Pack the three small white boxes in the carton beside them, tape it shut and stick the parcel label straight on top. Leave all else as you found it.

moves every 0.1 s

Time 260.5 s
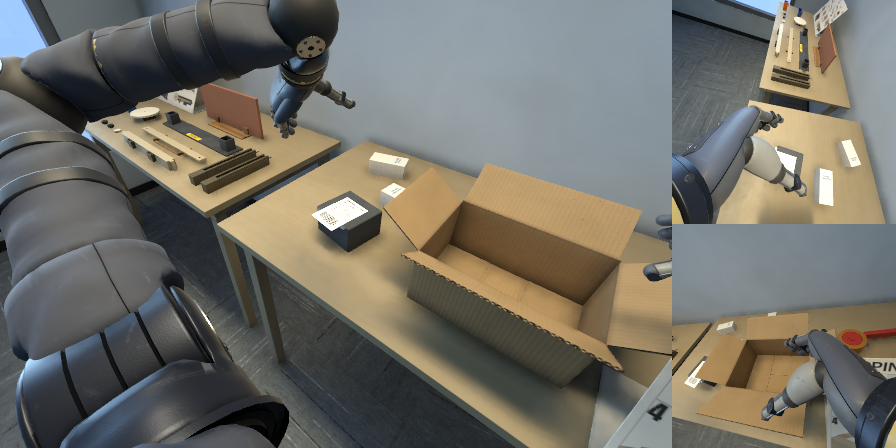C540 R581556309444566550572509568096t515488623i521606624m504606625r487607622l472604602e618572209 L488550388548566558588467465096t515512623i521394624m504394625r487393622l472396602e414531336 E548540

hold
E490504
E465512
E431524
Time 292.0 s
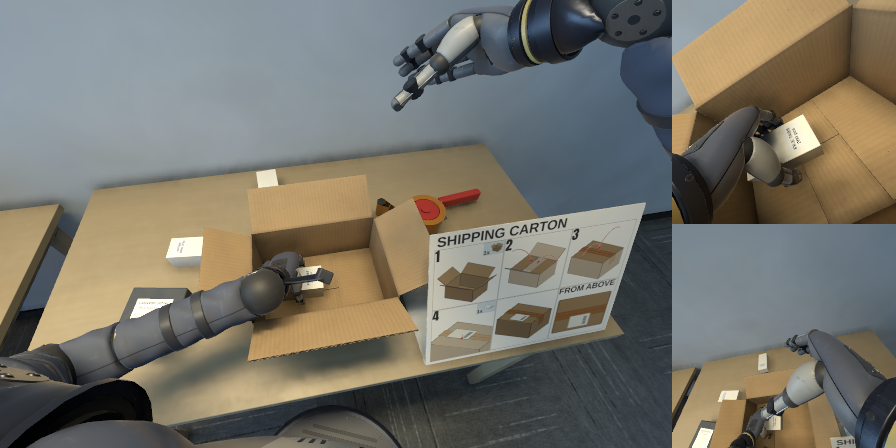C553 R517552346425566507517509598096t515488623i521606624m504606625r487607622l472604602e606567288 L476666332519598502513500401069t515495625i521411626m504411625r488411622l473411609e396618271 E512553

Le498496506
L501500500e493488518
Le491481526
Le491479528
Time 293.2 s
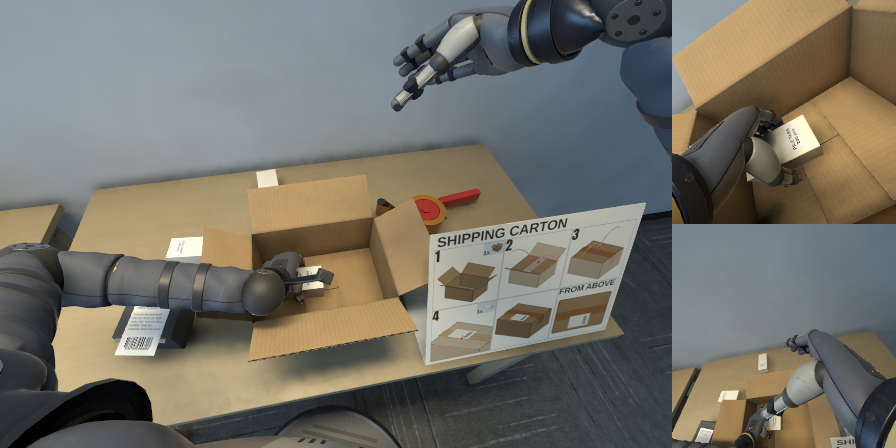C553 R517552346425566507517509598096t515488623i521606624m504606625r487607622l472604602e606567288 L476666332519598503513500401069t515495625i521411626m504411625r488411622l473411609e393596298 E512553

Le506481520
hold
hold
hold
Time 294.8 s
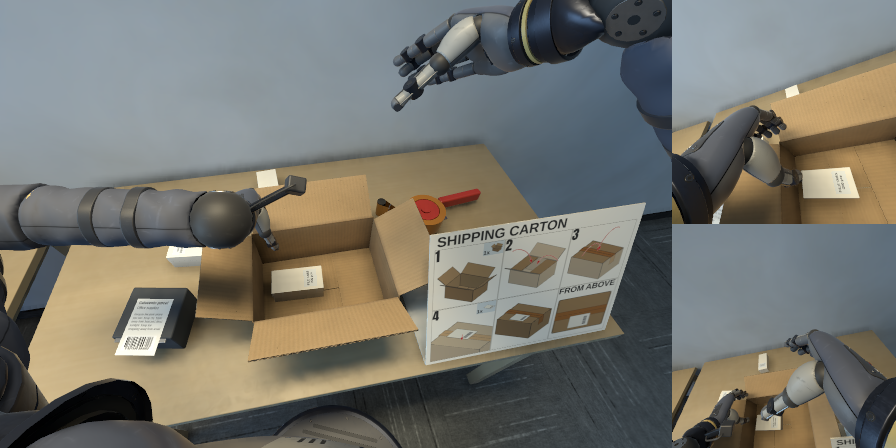C553 R517552346425566507517509598096t515488623i521606624m504606625r487607622l472604602e606568288 L461623341518597513546503411071t515496625i521410626m504410625r488410622l473409609e384572303 E512553

L471491518502481499500r500499500l500498499
L471493517503481499500t500502500i500499500m500499500r500499500l500498499e494493495
L471496517503481500500m500499500r500499500l499497499
L471498518502481500500i500499500m500499500r500498500
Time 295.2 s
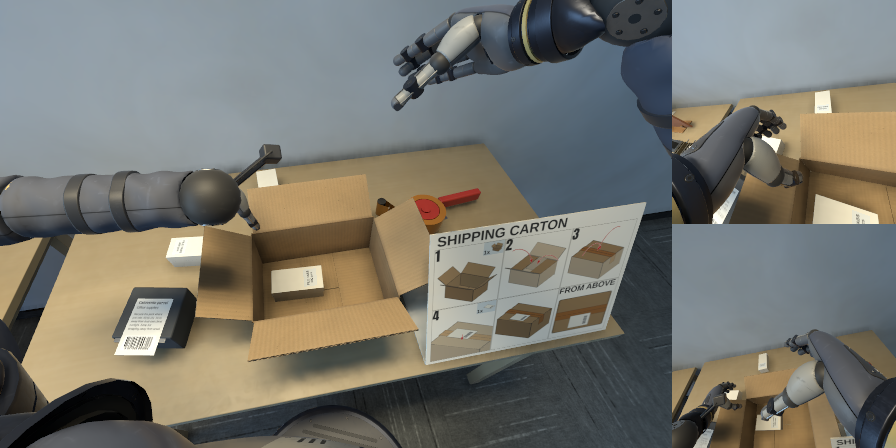C553 R517552346425566507517509598096t515488623i521606624m504606625r487607622l472604602e606567288 L448620349515597521569505428073t515498625i521409626m504409625r488409622l473409608e381569301 E512553

L471500517502480499500i500499500m500499500
L472501517503480499500t500501500i500498500m500499500l500498499
L472504517503481499500m500499500
L472505517502481499500t500502500m500498500r500499500l500498499
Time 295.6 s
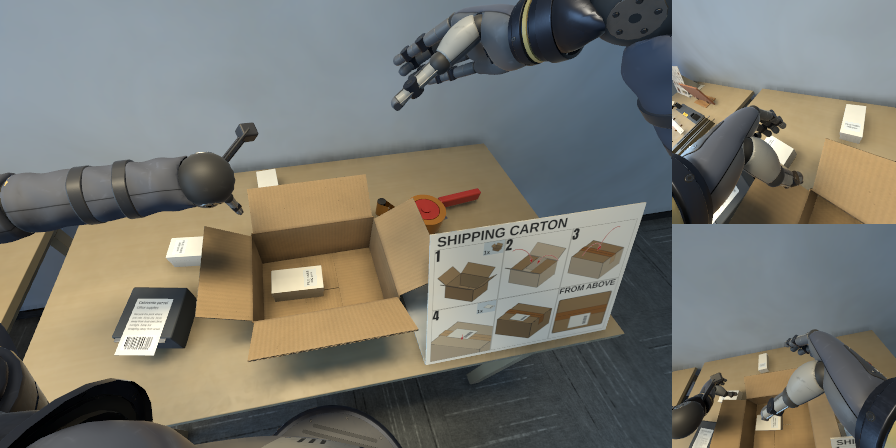C553 R517552346425566507517509598096t515488623i521606624m504606625r487607622l472604602e606567288 L436621356509595528587506451076t515498625i521408626m504408625r488407622l473408608e380569299 E512553

L471506517502481499500t500501500
L472507518502481499500t500501500i500499500r500499500e502500502
L472508518503481500500r500499500e502499503
L472509518503481500500t500501500i500499500m500499500r500499500l499496499
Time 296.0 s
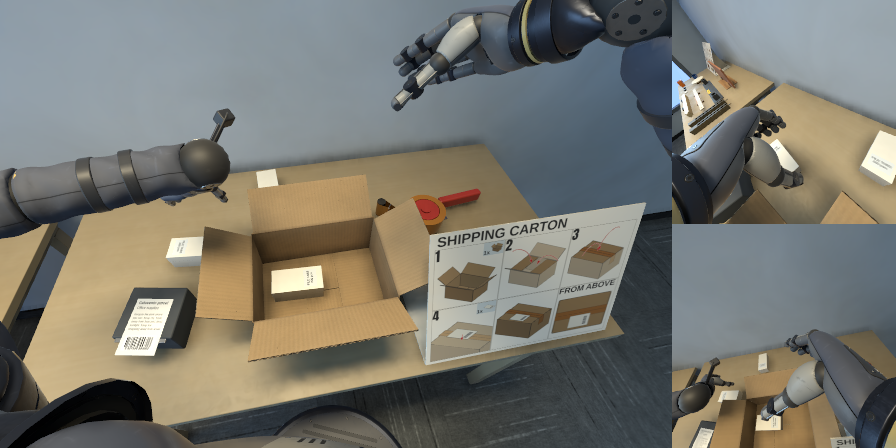C553 R517552346425566507517509598096t515488623i521606624m504606625r487607622l472604602e606567288 L423624364502594533597506478078t515500625i521407626m504407625r488406622l473408608e380570300 E512553

L472511517502481499500i500499500r500499500
L472513517502481499500t500501500i500499500m500499500r500499500l499497499
L472515517503481499500t500501500m500499500r500499500
L472518518503481499500
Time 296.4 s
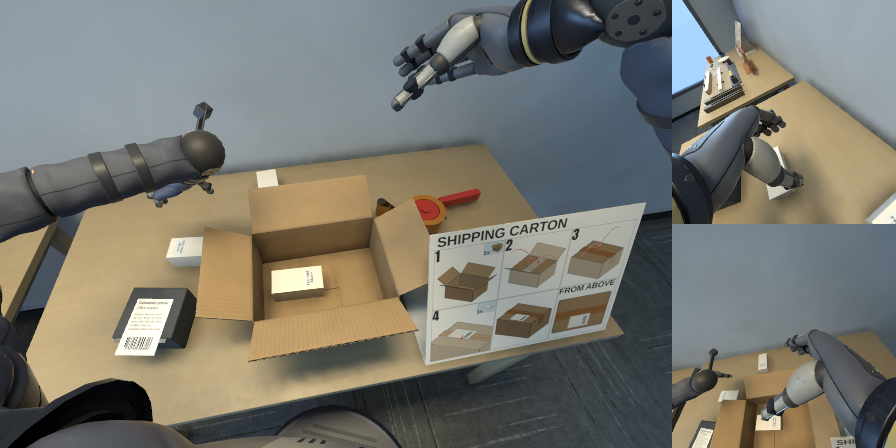C553 R517552346425566507517509598096t515488623i521606624m504606625r487607622l472604602e606567288 L410630372494593536600504507080t515501625i521406626m504405625r487405622l472404607e383573301 E512553

L472521518503481499500
L472522518502480499500i500499500m500499500r500499500l500499500
L472525518502481499500
L472529518503481499500
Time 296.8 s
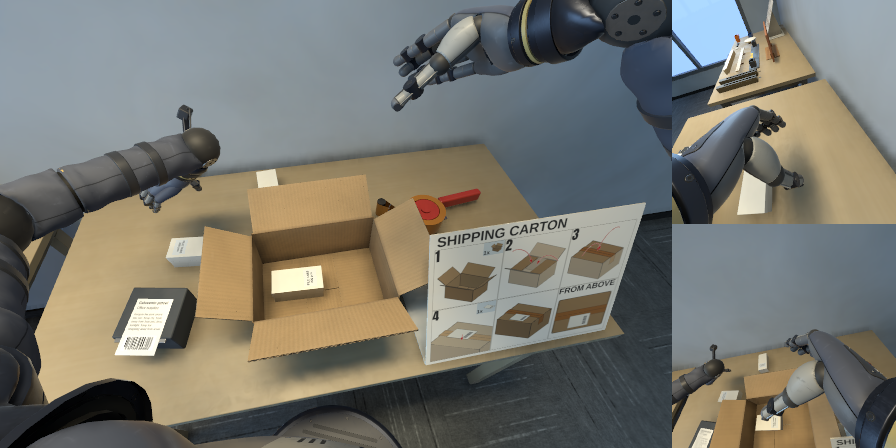C553 R517552346425566507517509598096t515488623i521606624m504606625r487607622l472604602e606567288 L398641380485592535594502535081t515501625i521405626m504405625r487404622l472405607e388578305 E512553

L472531517503481500500e522511514
L474530516502482500500
L484518511502489500500
hold
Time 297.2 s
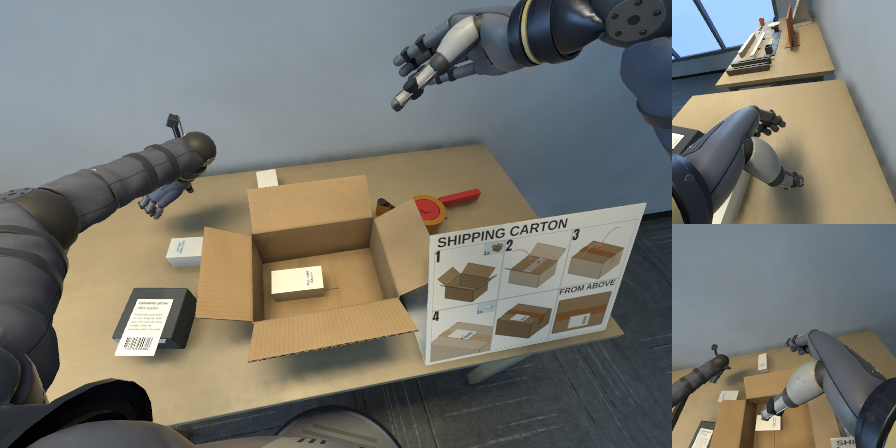C553 R517552345425566507517509598096t515488623i521606624m504606625r487607622l472604602e606567287 L388651385478591534584500554082t515501625i521405626m504405625r487404622l472405607e397583310 E512553

hold
L500499499500500500500
hold
hold
